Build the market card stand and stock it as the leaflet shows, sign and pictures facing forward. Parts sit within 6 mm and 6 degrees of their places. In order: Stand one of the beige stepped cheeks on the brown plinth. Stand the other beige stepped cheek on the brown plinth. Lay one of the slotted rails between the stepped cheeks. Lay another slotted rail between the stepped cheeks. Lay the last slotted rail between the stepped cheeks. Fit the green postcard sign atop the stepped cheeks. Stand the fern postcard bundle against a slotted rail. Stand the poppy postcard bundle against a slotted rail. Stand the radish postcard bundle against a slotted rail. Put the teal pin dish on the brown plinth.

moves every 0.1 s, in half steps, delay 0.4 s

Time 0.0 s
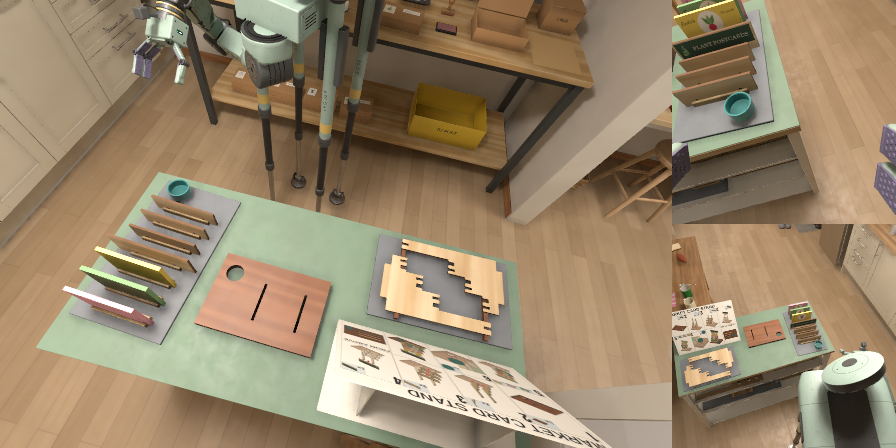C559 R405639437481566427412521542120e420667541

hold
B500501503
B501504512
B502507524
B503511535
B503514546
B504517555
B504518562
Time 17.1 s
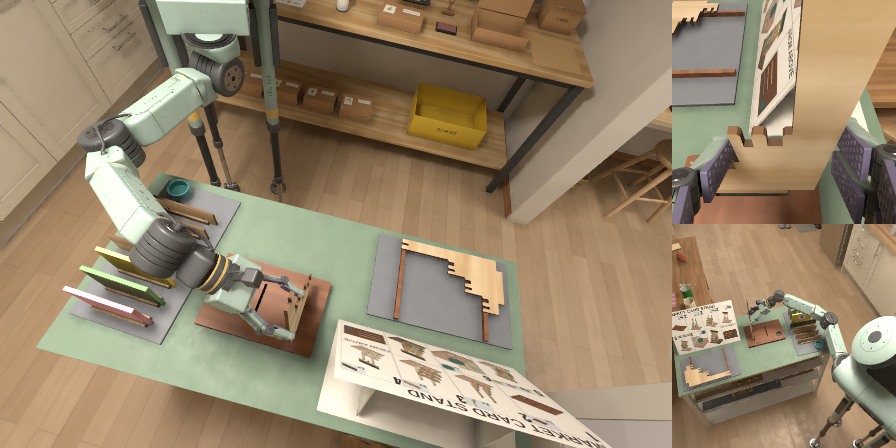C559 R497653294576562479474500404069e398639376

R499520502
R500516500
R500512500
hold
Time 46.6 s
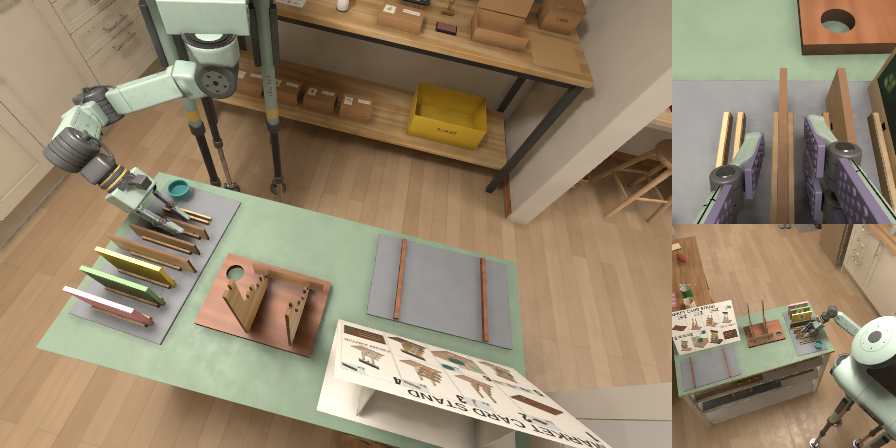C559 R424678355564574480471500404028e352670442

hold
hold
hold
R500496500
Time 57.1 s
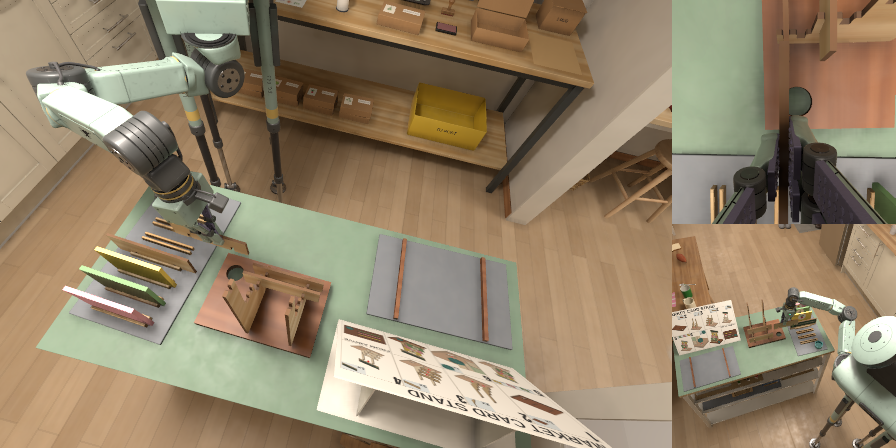C559 R457650332519598495472501404005e379619393

R567470435
R563472429
R555484432496498500500
R550498439
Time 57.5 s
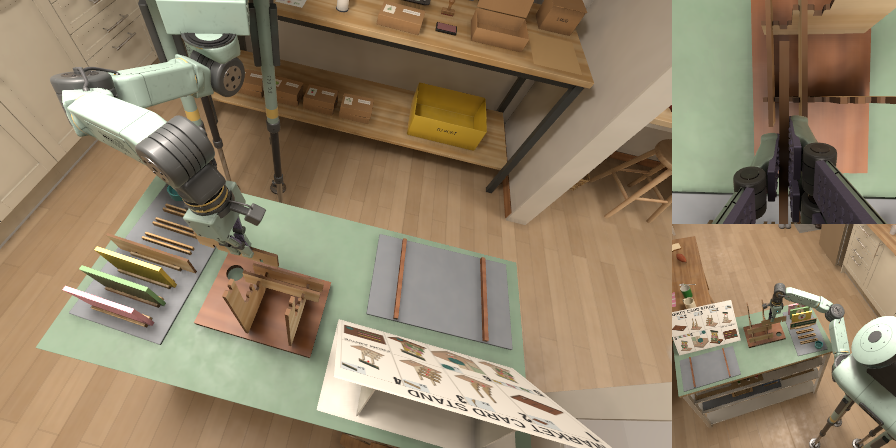C559 R474641321520598496473501404005e398613382

R537516455
R520530474498500499500
R505528487
R500514496
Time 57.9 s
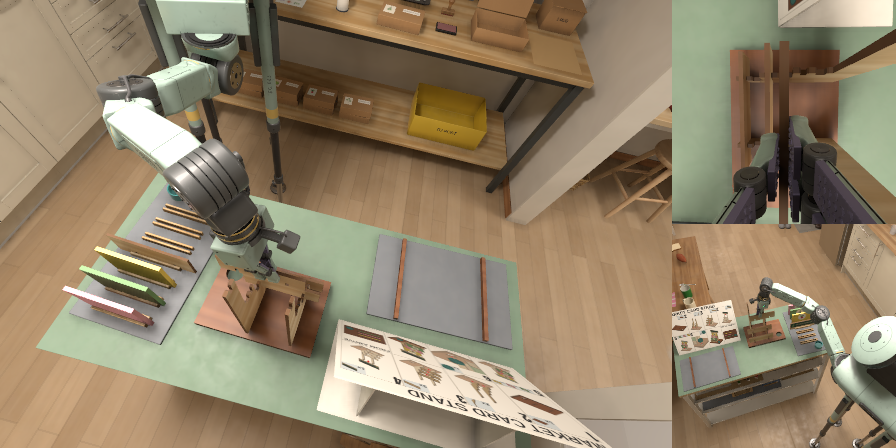C559 R488636306520598495474501403005e421610375

hold
hold
R497510501
R497520501
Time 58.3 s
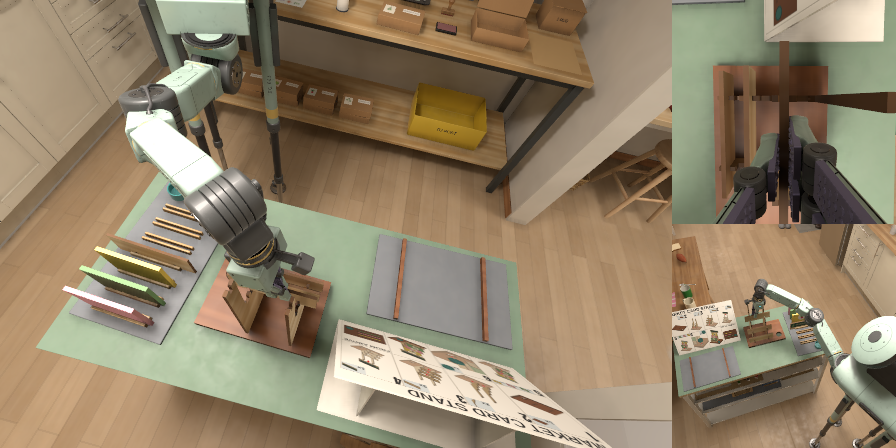C559 R492641301520598494474500403005e430612373

R500522500
R500520500
R500520500
R500520500
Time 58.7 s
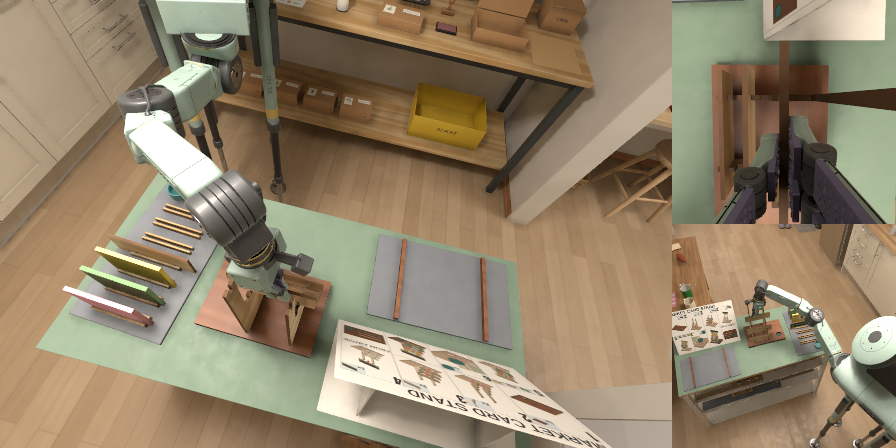C559 R492643301520598494474500403005e429613373

R500520500
R500520500
R500518500
R500514500
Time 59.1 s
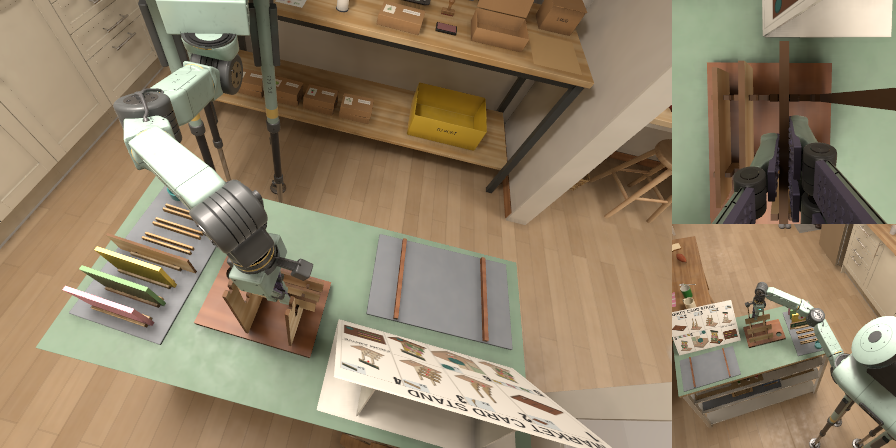C559 R492648301520598494474500403005e427615372

hold
hold
R500502500500498500510
R500502500500498500508
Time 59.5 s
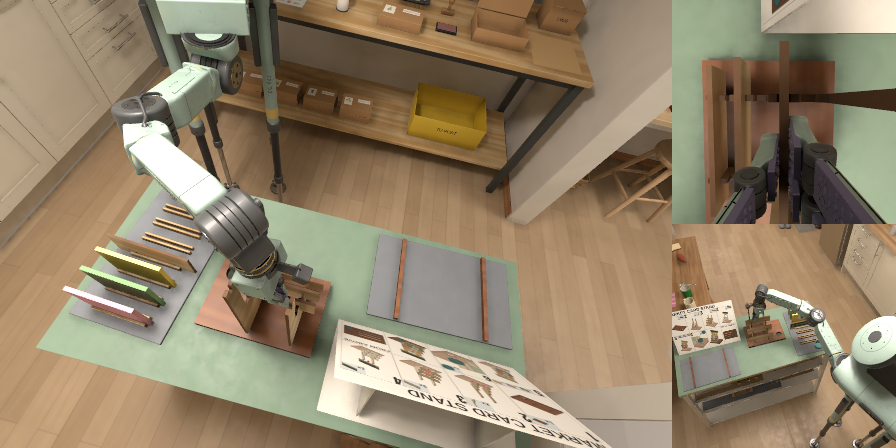C559 R492652301520598494474500403005e425617372

hold
hold
R500496500
R499480502
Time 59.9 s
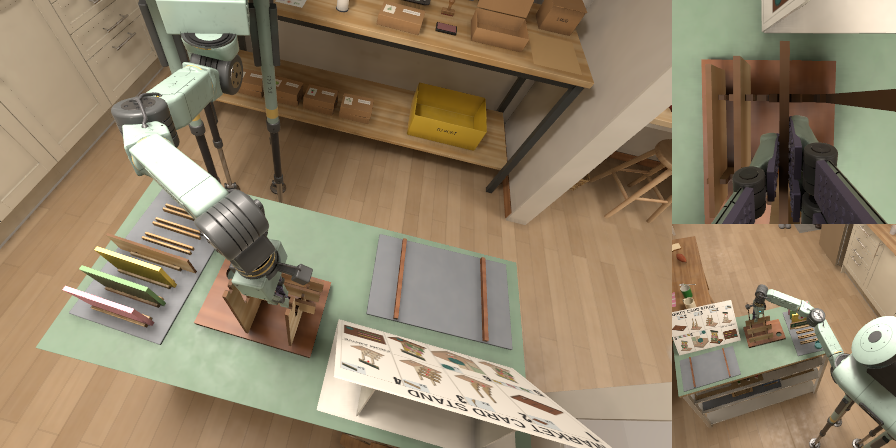C559 R492652301520598494475500403008e425618372

R498460504
R488446512
R474442521499502497500
R451452534499502491500
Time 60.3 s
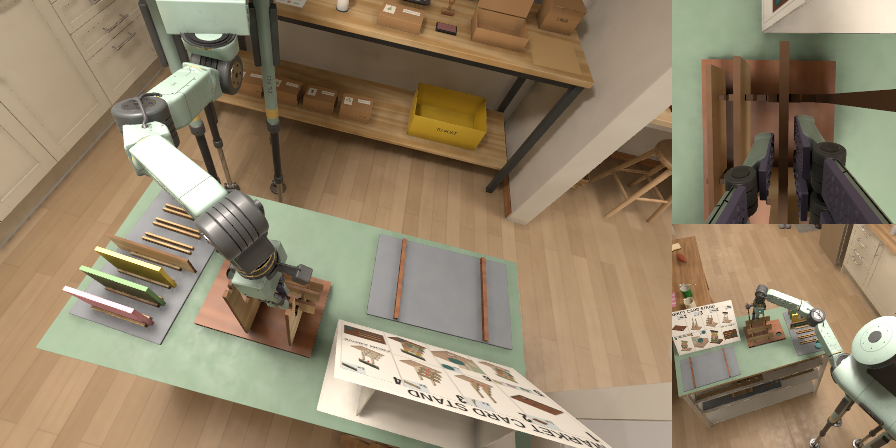C559 R492652301520598495475500403014e425618372

R429468544497500488500
R416486549497500486500
R412498549497500486514
R412506548498500484500
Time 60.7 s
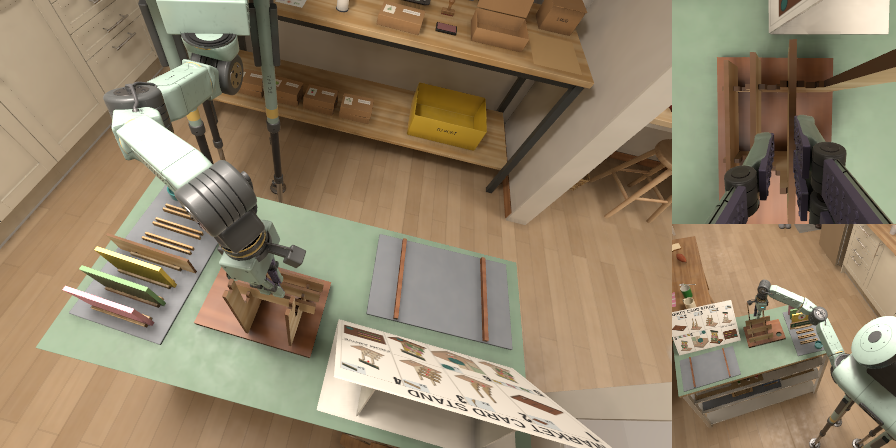C559 R488640305522597494474500403014e423613374

R412512543497500481500
R412514539496500479500
R409518535496500479500
R408520533497500477500
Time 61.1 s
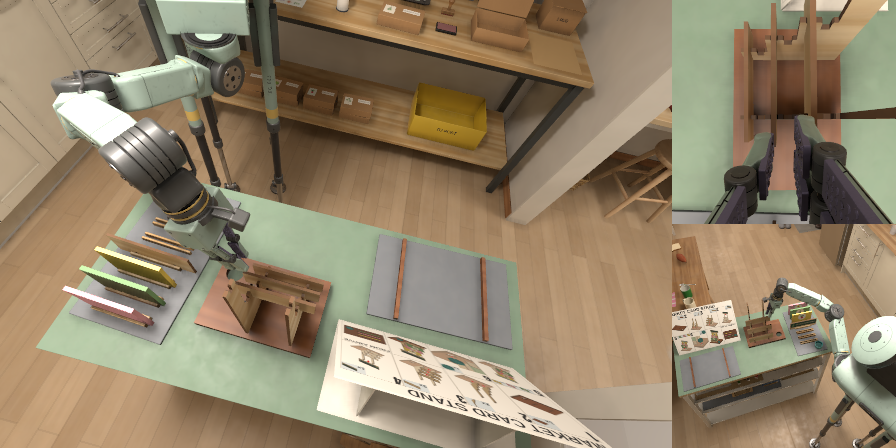C559 R470638315532594490473499404016e398614382

R407524530496500474500
R408526526494502473500
R411528525494502473500
R412532523494500473500
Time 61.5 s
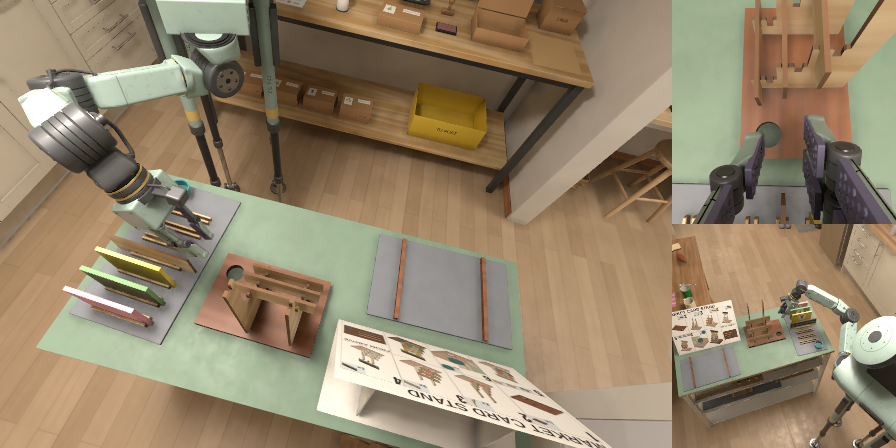C559 R450641324546588486473499404028e375624395

R413538522493500475500
R422546519494500478500
R434552518495500481500
R454558511497502486500
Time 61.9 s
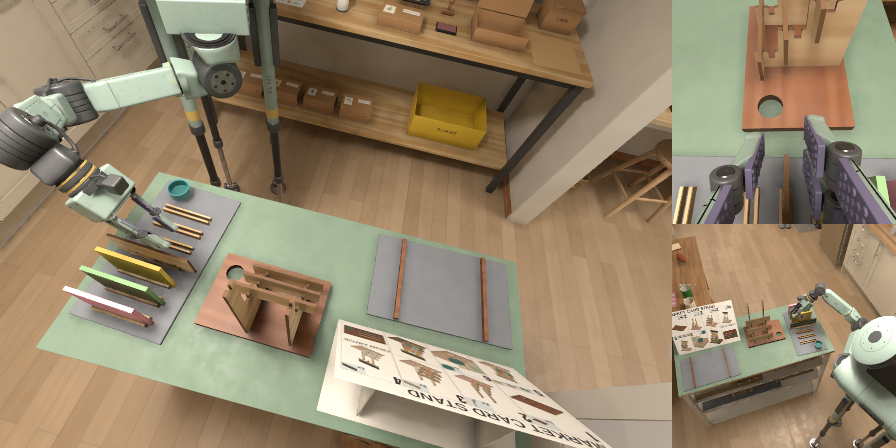C559 R430646330562576481471500404028e359642411

R473554506499500493500
R490532502499500497500
R497512501
hold
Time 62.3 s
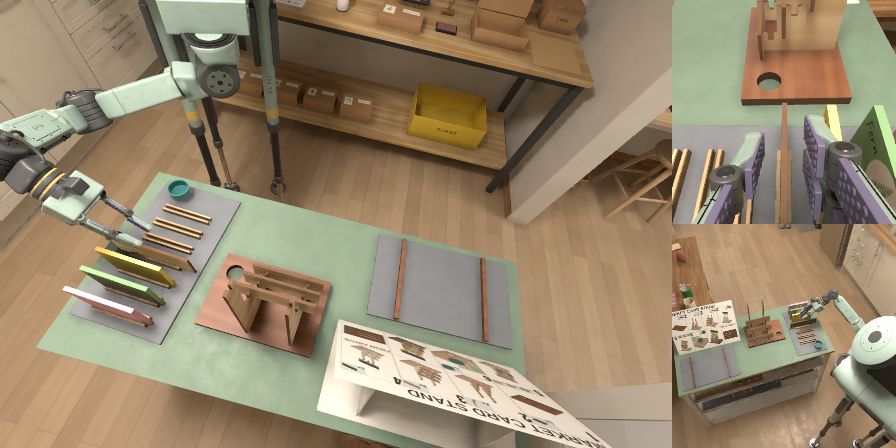C559 R414657334574563477471500404028e354660424

R500500500
R500502500
R500518500
R500534500
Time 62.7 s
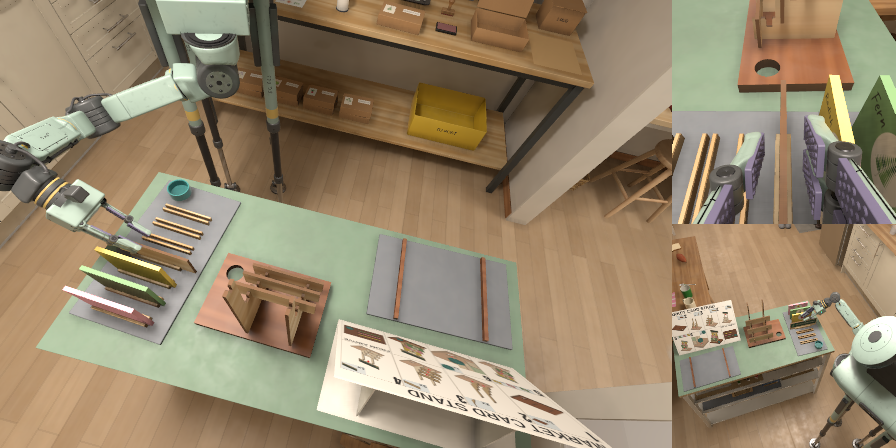C559 R412663335575561476470500404028e355667428

R500540500
R500538500
R500532500
R500522500
R499512502
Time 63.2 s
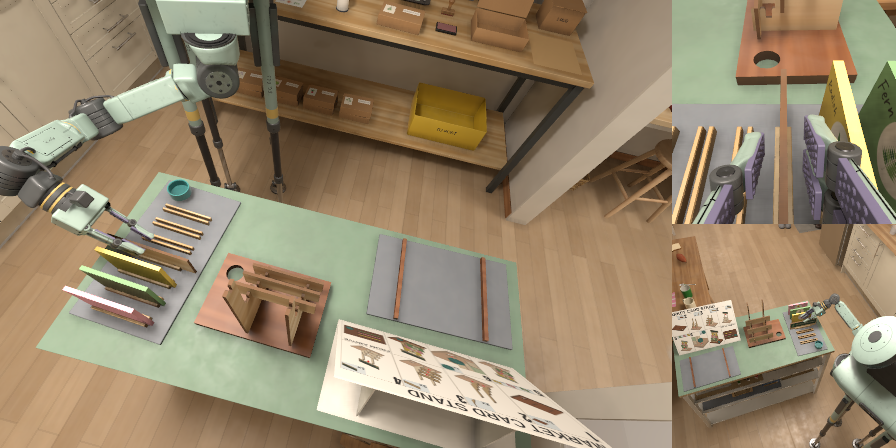C559 R412668335575562477470500404028e355669429

hold
hold
R500500500502500501472
hold
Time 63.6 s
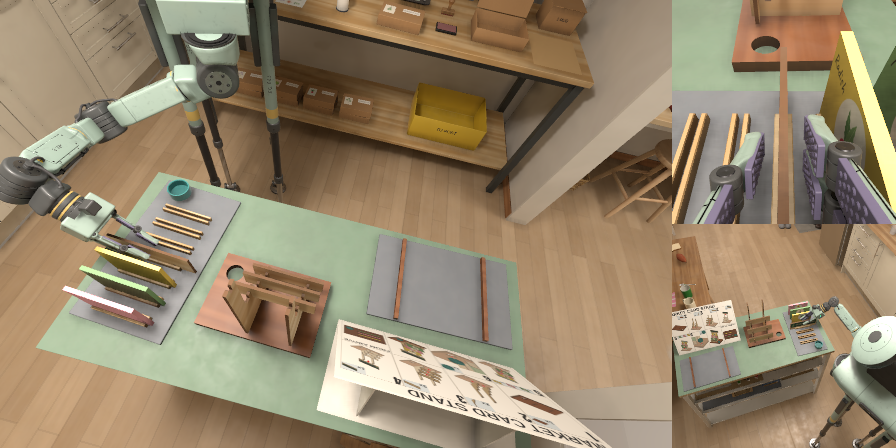C559 R412674335575562477470500404028e356673431

hold
hold
hold
hold
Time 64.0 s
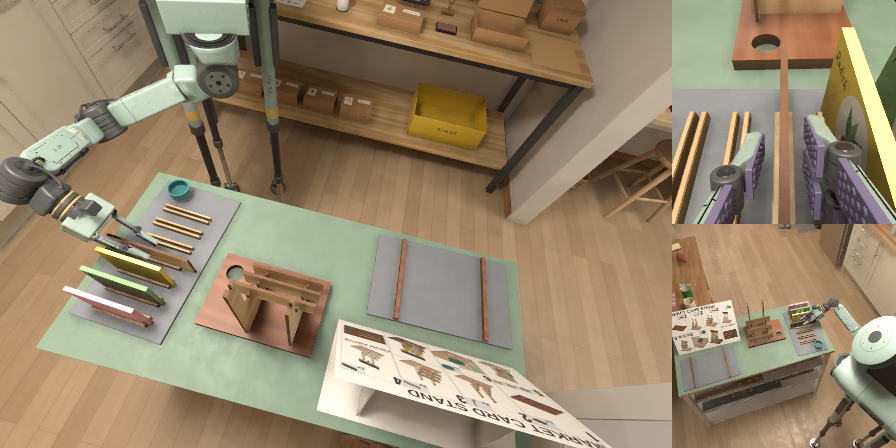C559 R412674335575562477470500404026e356673431

hold
hold
R500496500
R501478498
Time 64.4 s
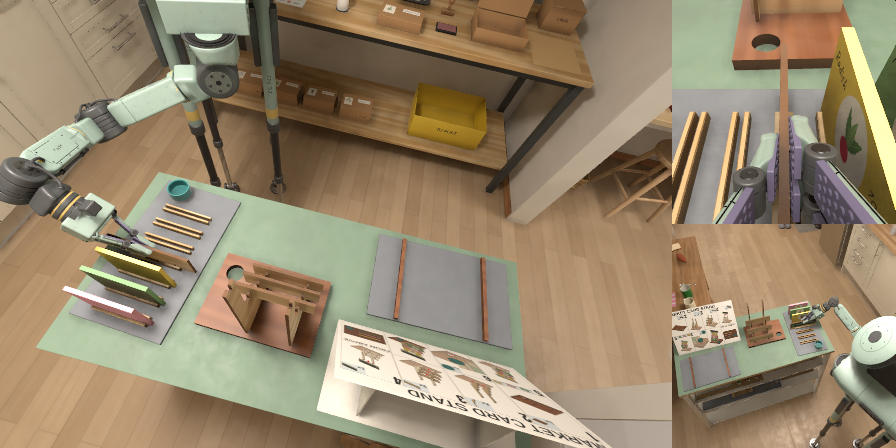C559 R412674335575562477470500404005e356673431

R505456498
R521440496
R541428491
R557424487498498499500
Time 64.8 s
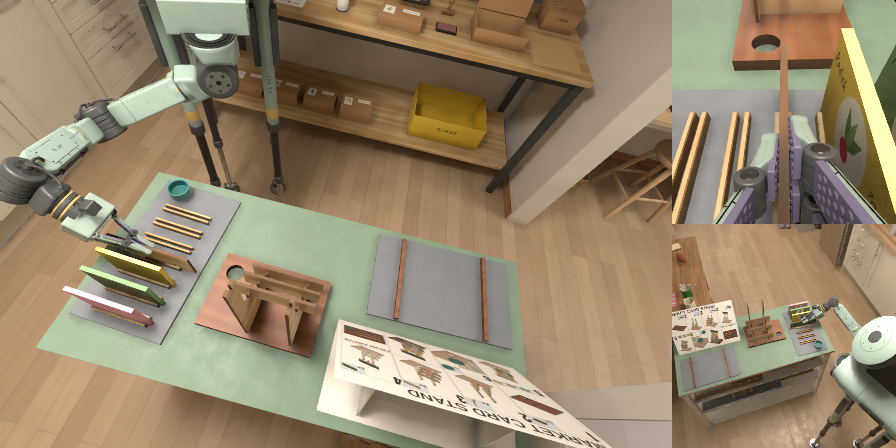C559 R412673335575562477470501404005e356673431

R565418484
R566420482
R566422482
R568424477501498498500
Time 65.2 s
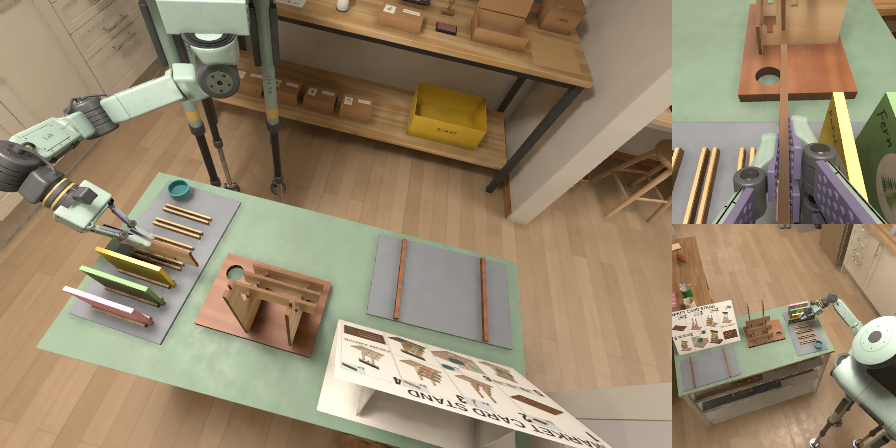C559 R418659333575562477471500404005e355666426

R570426473
R570428469
R569428466498500499500
R567432461
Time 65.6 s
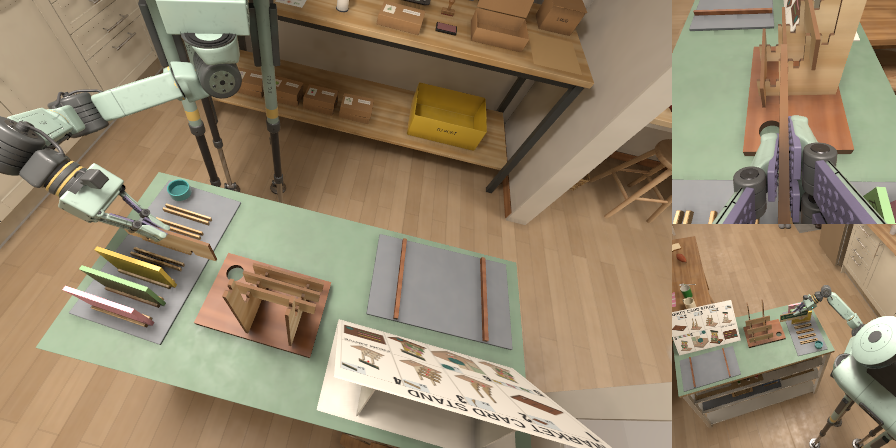C559 R433642329575562478472500404005e358654415

R569432455
R569434451
R568436446498500499500
R567440444
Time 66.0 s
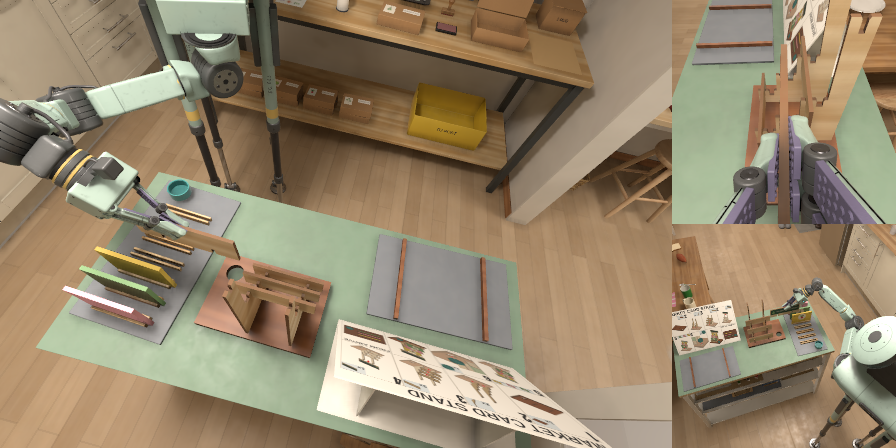C559 R448626322576562479473501404005e365641402

R564446442
R565450439498500499500
R568456438
R564476442
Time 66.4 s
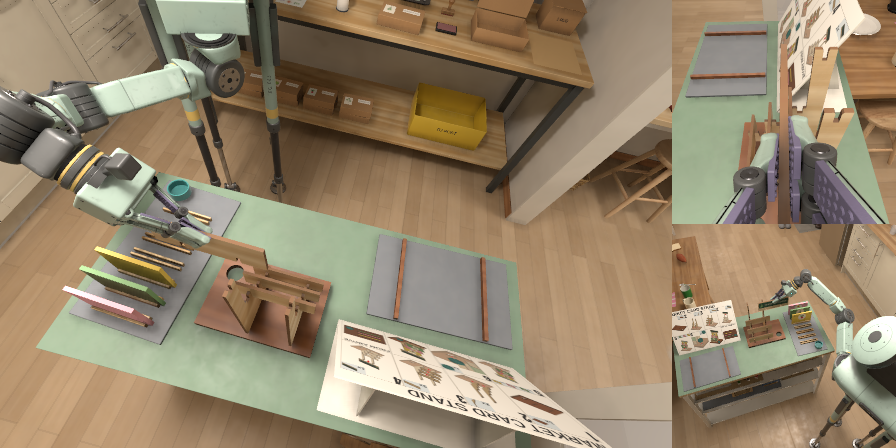C559 R463612311576562480474501403005e379627390

R554498449
R532522466
R513536484
R500528496500500500500
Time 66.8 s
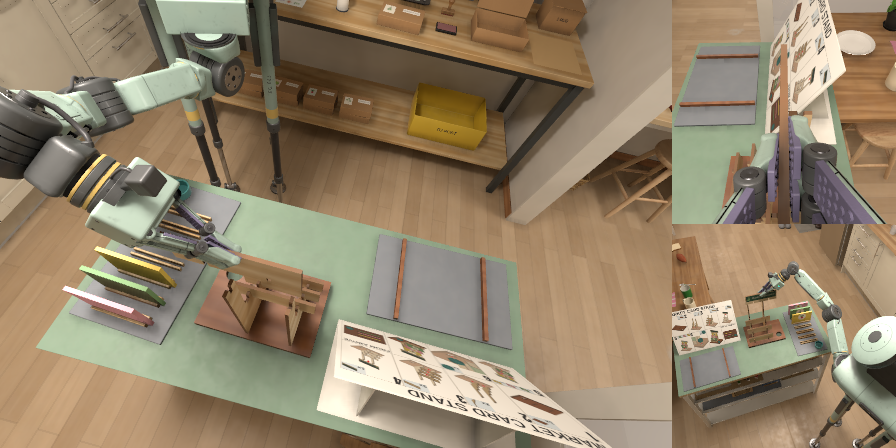C559 R478601298576562480475501403005e400615380

R496510498
hold
hold
R500510500
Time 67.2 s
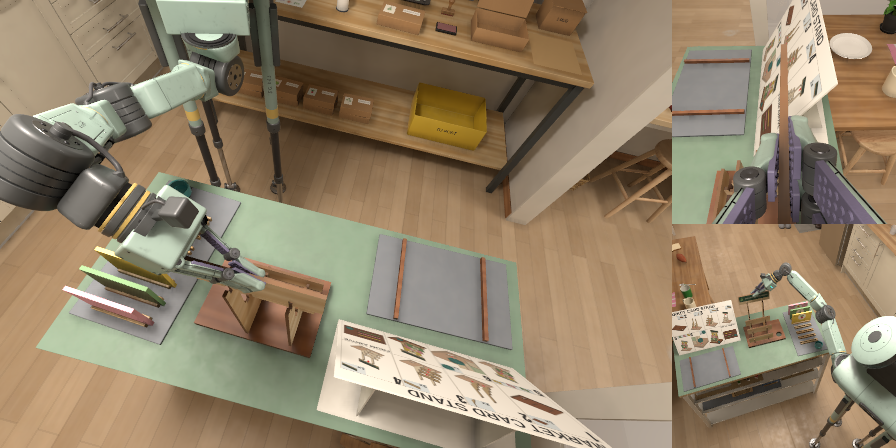C559 R484606292576562479474500403005e410615376

R500518500
R500522500
R499522502
R498520499
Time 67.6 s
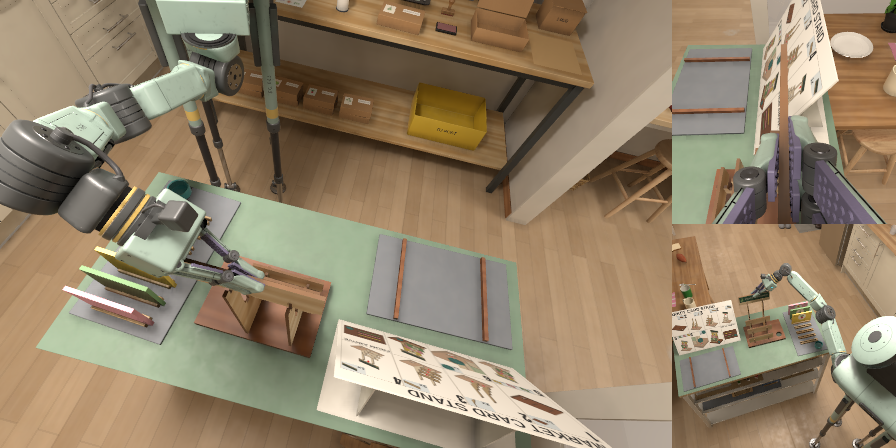C559 R484606292576562480474500403005e410615376

R500516500
R500520500
R500522500
R500518500
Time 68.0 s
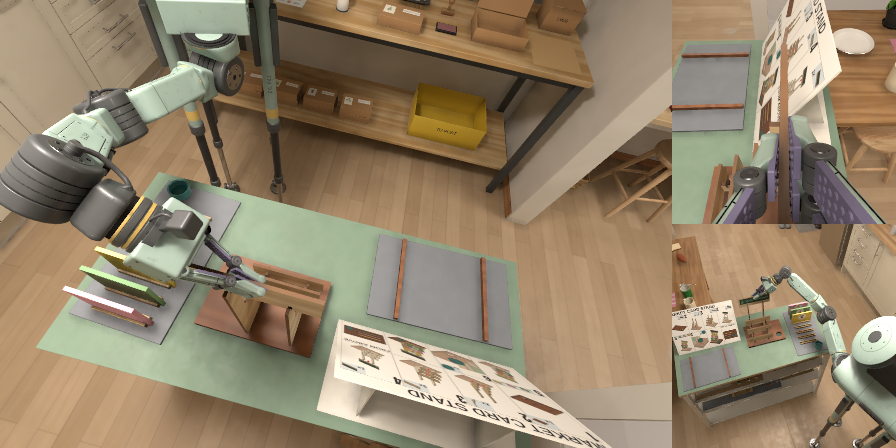C559 R484611292576562480474500403005e407619376

R500512500
hold
hold
R500504500500500500514
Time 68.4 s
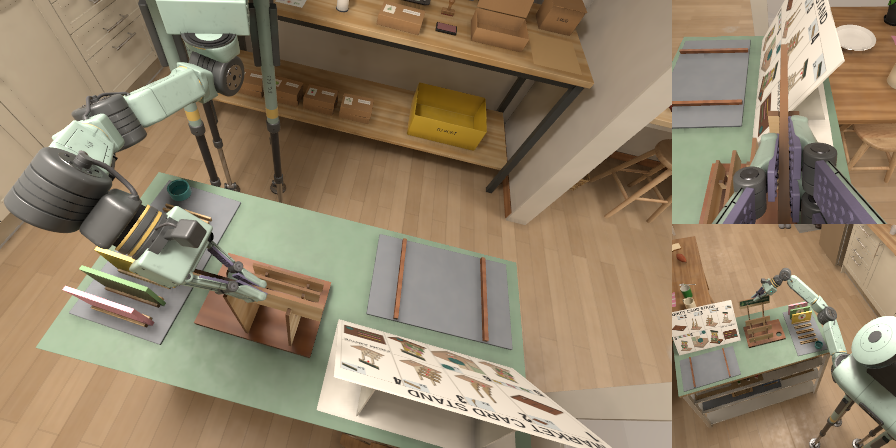C559 R484615292576562480474500403005e405622376

hold
hold
hold
hold
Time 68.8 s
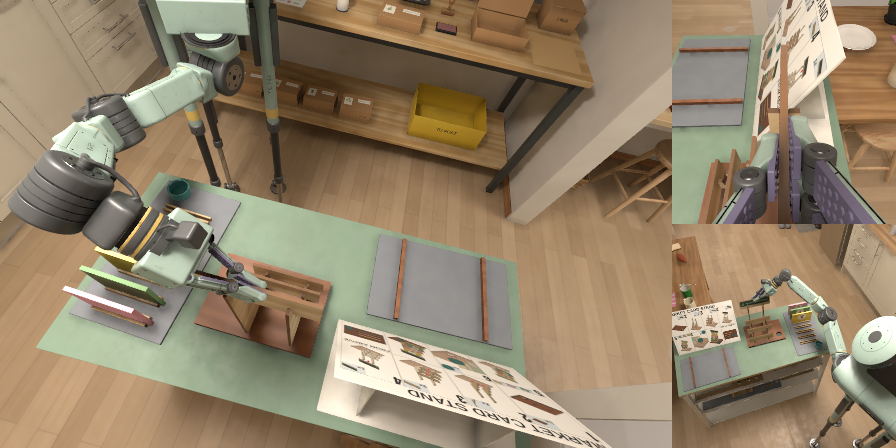C559 R484616292576562480474500403005e404622376

hold
R493490501
R483472504
R469456506
R450448509
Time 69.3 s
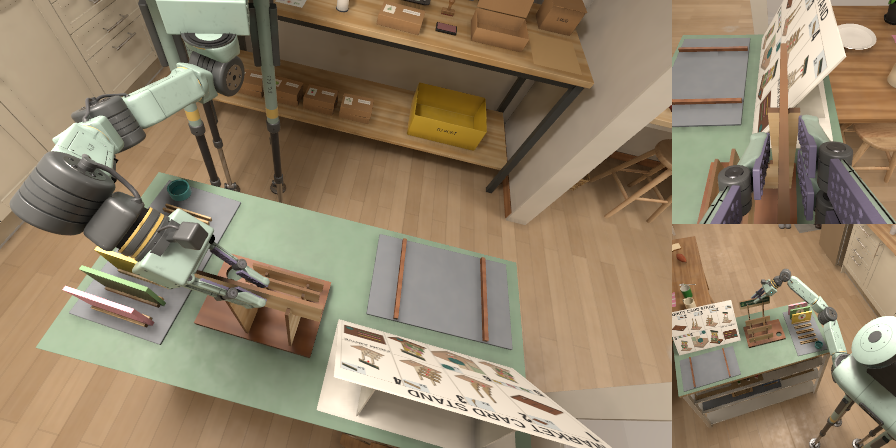C559 R484617292576562480474500403020e404623376

R429456509501500503500
R409474509
R397496508501502503510
R393516507501502503500
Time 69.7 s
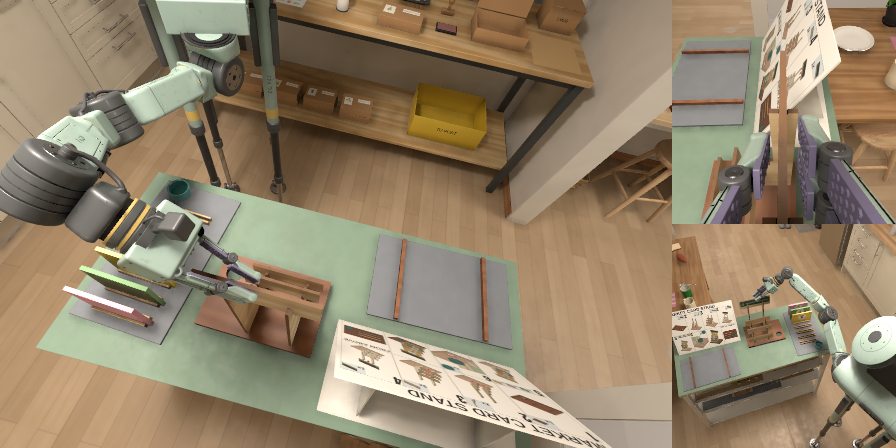C559 R481611293576562480474500403020e404620377

R398530509502500505500
R403542513502500505500
R407552519502502505500
R414560522
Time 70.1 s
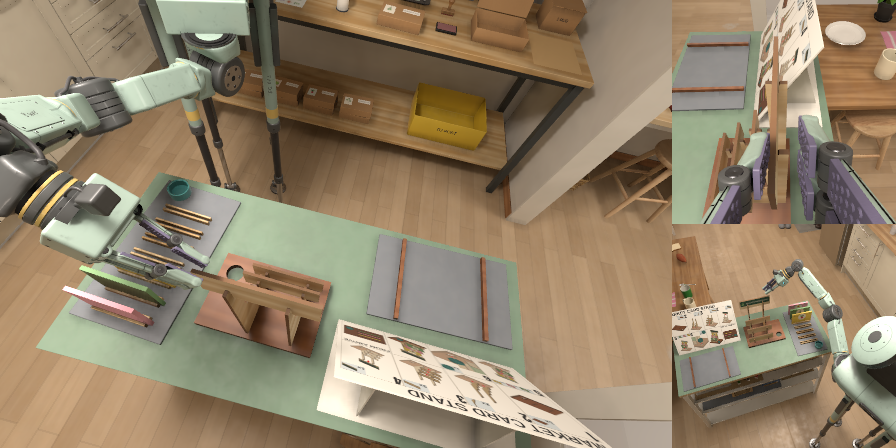C559 R462605295575563479473500404020e398616381

R420568525502500505500
R427574528502500505500
R430578531502500505500
R432580532502500505500
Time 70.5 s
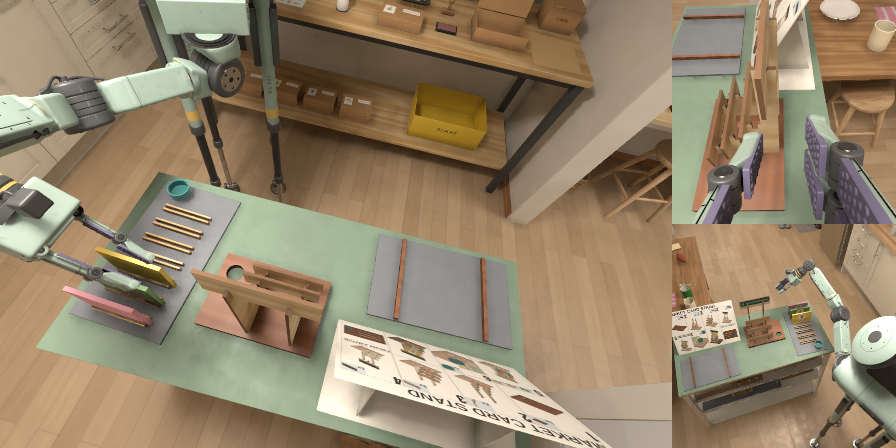C559 R440614298573565479472500404030e385622387

R437580532502502505500
R442582530
R450578525501500503500
R465568516503500503500
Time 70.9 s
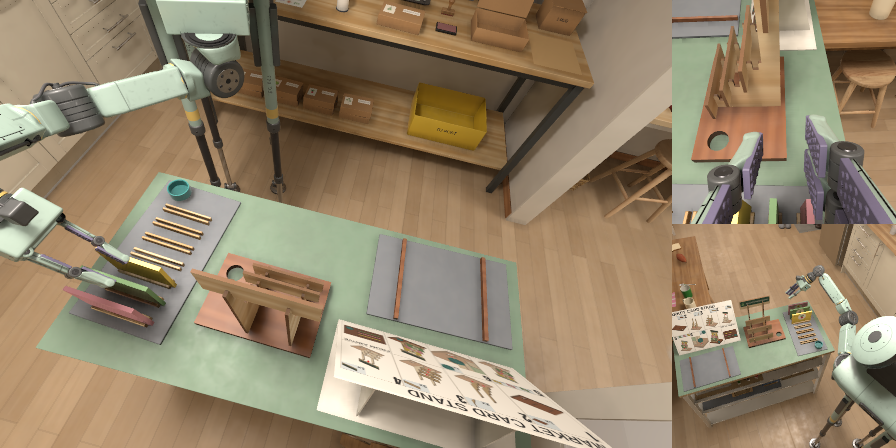C559 R423630304570568479472500404030e372633395

R481548509
R491522505
hold
hold
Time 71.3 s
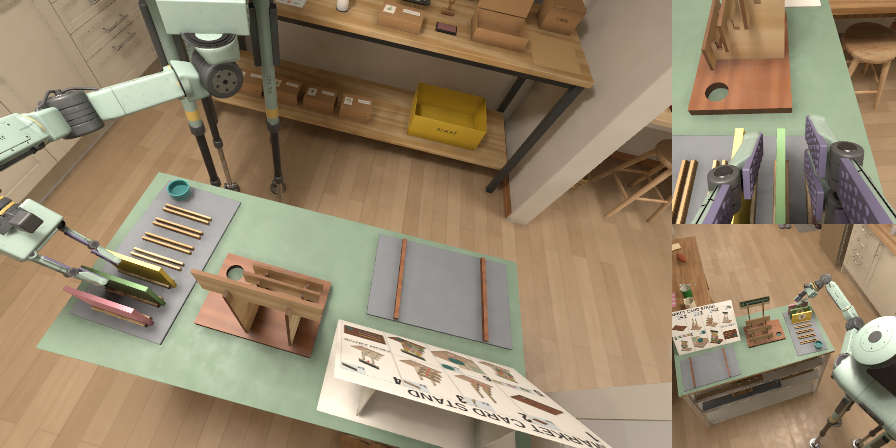C559 R410648311569570479471500404030e364644405

hold
R503518499
R503536499
R500542500
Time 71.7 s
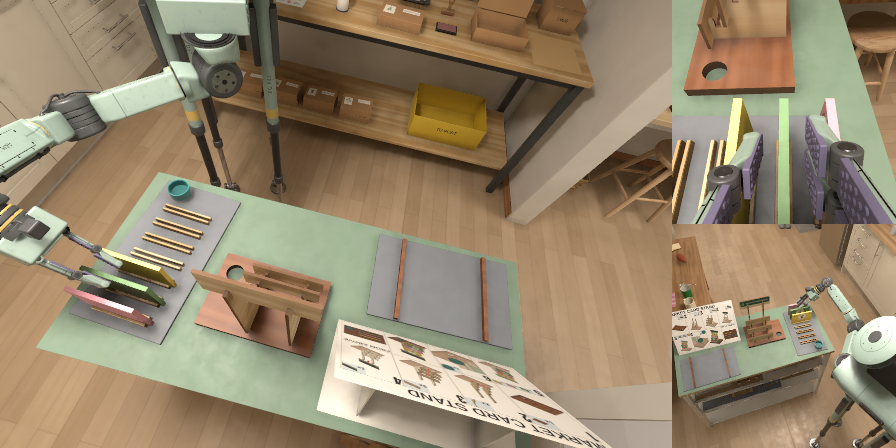C559 R408654312568571480470501404030e362648407

R498538499
R500530500
R502522501
R500512500
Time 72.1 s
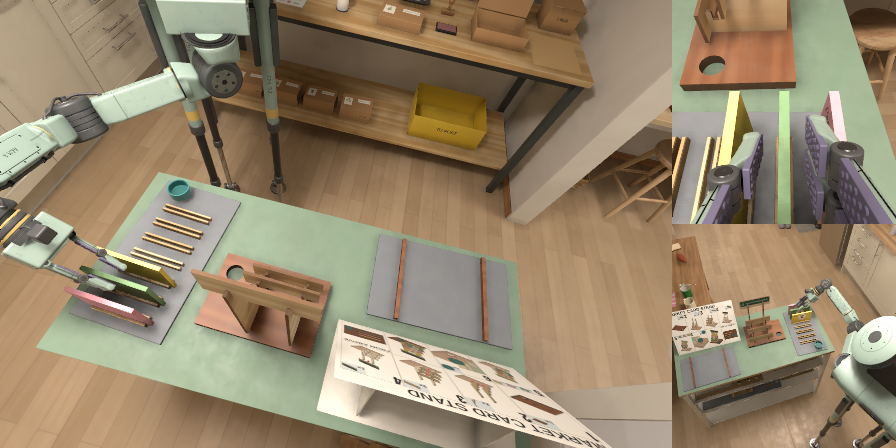C559 R408659312568571480471501404030e362650407

hold
hold
R500500500499500502476
hold
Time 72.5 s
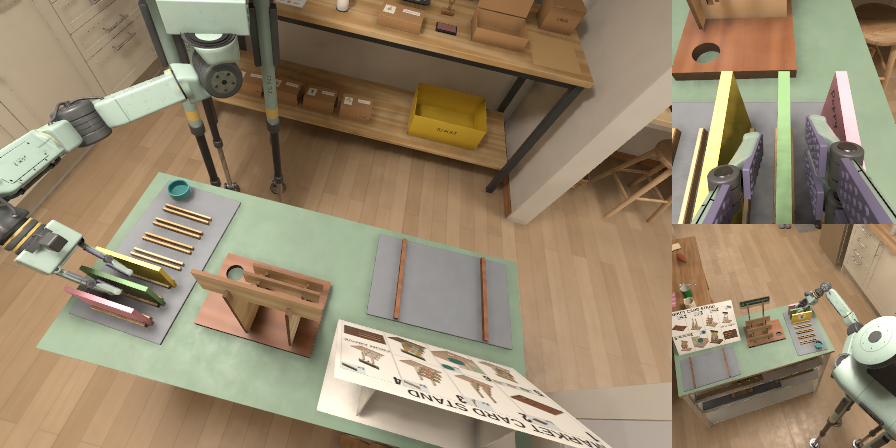C559 R408665312568571480471501404030e362654408

hold
hold
hold
hold
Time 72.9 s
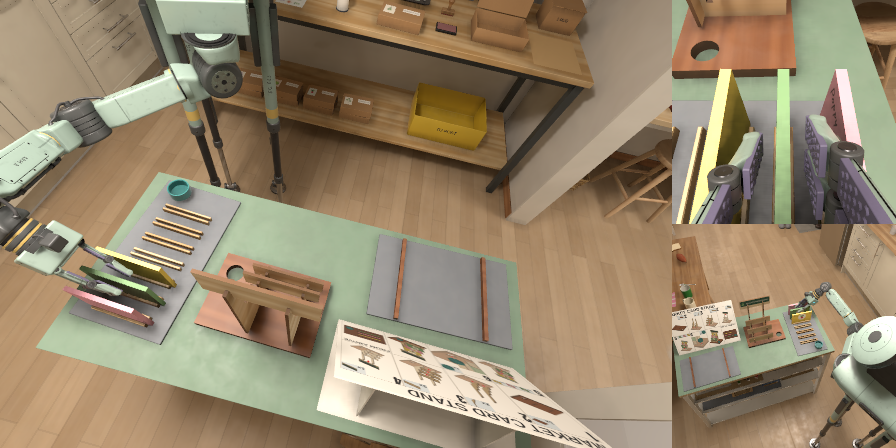C559 R408665312567571479471500404029e362654408

hold
hold
R500496500500500500497
R500478500
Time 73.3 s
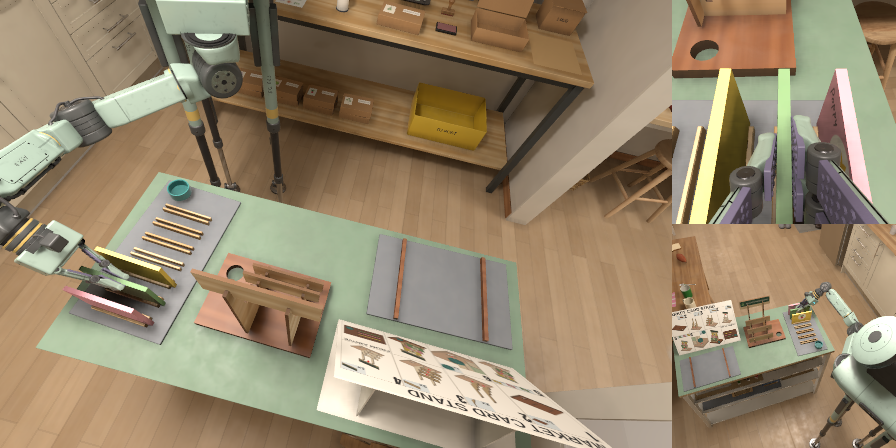C559 R408665312567571479470500404009e362654408

R502454501
R507434503
R514420504
R528416505500498500500
R544416508
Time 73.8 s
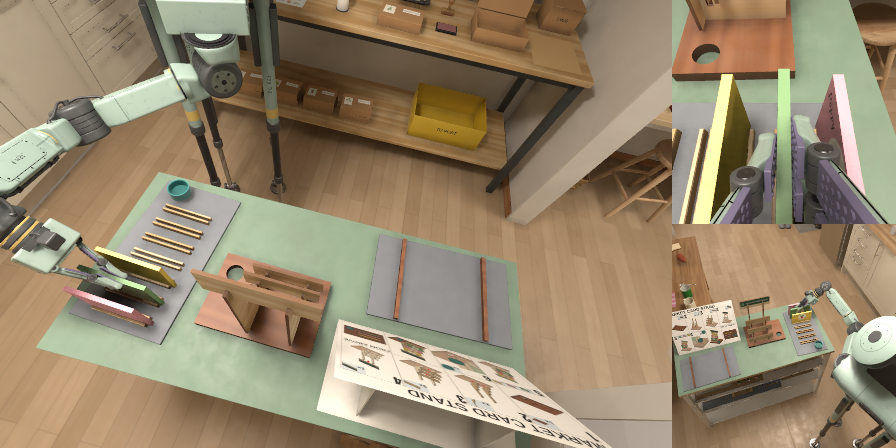C559 R408662312567571479470500404008e362653408

R565424510
R577438513
R587450515499498497500
R591464517
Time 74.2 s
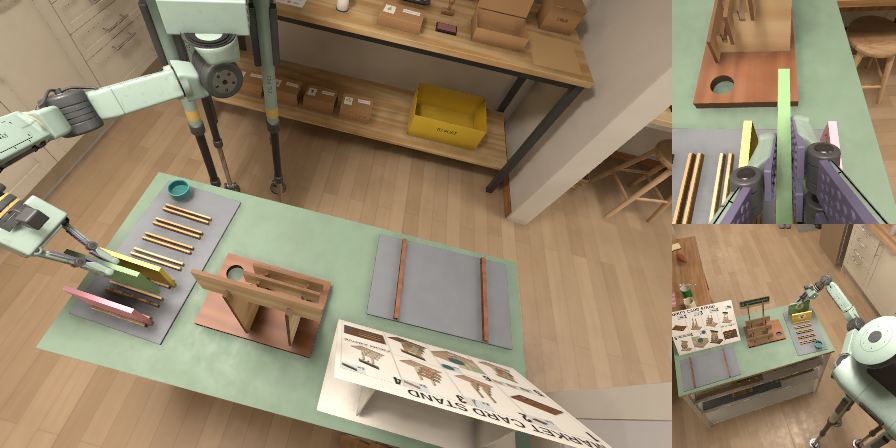C559 R413644313567571480471500404008e363644405

R598474515500498500500
R600480514500498500500
R602488511
R600496510
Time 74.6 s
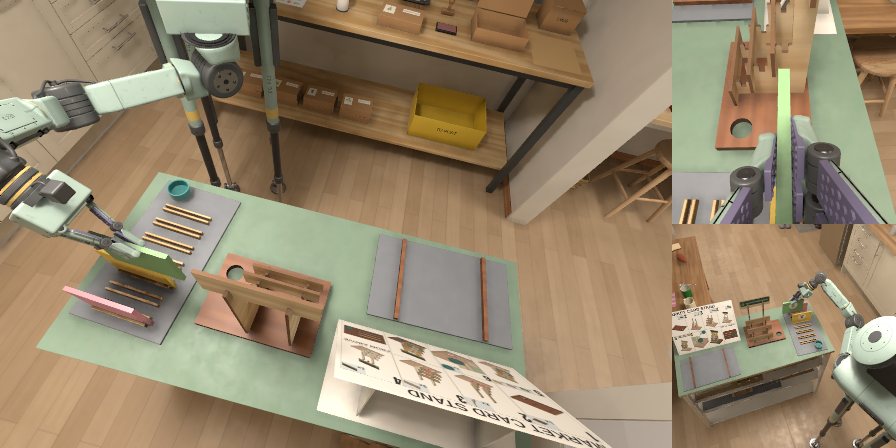C559 R430632316568571480472500404008e366636402

R598504509500498500500
R599508507
R602512506
R600520505
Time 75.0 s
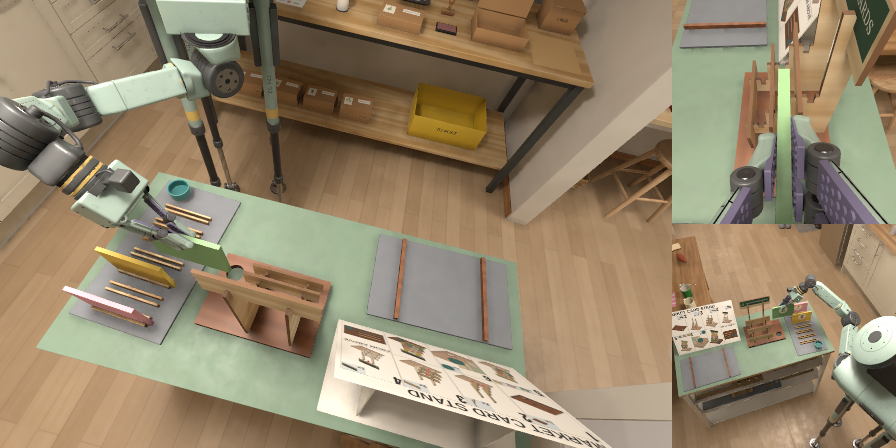C559 R453628318568571481473500404008e371633397

R592530502
R584538497
R569550492
R547556487
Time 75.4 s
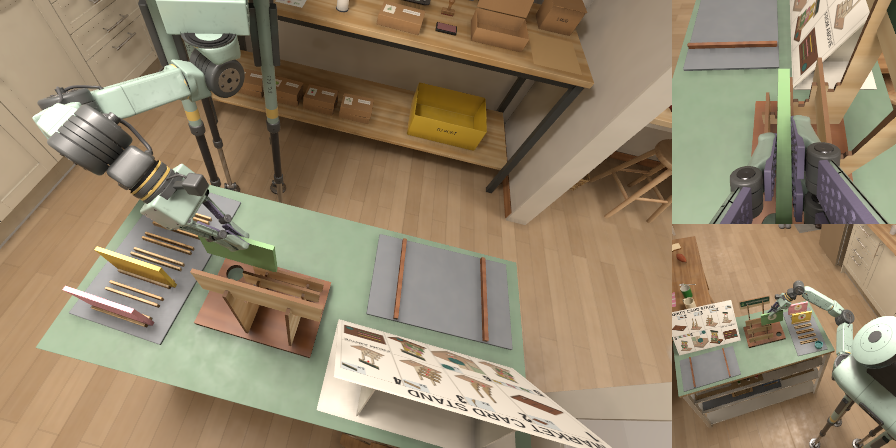C559 R475630320567571482474500403008e379630390

R523552486
R505540487
R499522493
hold
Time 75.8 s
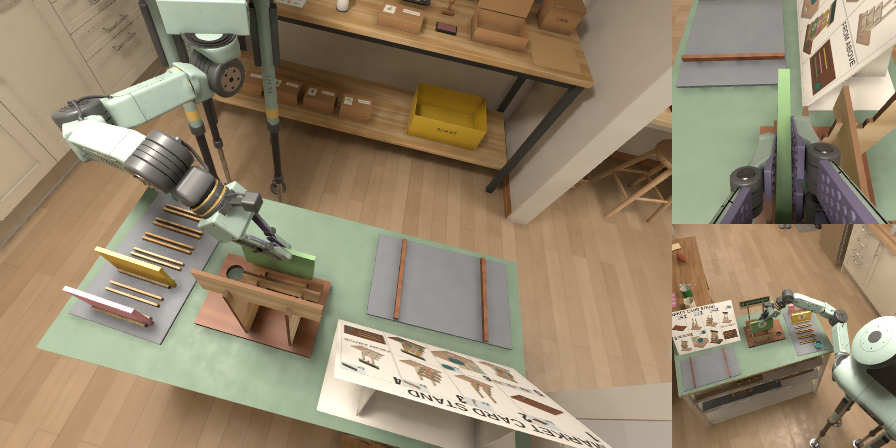C559 R492640319567572482474500403008e386632383

hold
hold
R497508501
R499518502
